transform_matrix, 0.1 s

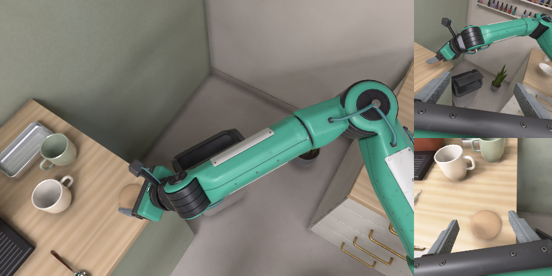R 749 -99 939, 74 22 -64, 29 -96 0, 86. L 455 52 1116, 37 -85 -37, -91 -41 4, 110. Camera 436 -49 1641, 31 -34 -89, -83 -56 -7
right matrix: 0.609 0.285 0.740 0.749 0.184 -0.958 0.218 -0.099 0.771 0.003 -0.636 0.939; gripper: 0.086
left matrix: 0.186 -0.911 0.369 0.455 -0.324 -0.412 -0.852 0.052 0.928 0.039 -0.372 1.116; gripper: 0.110

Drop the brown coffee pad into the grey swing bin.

right matrix: 0.607 0.285 0.742 0.760 0.183 -0.959 0.218 -0.095 0.773 0.004 -0.634 0.917
left matrix: 0.185 -0.911 0.369 0.455 -0.324 -0.411 -0.852 0.052 0.928 0.038 -0.371 1.116
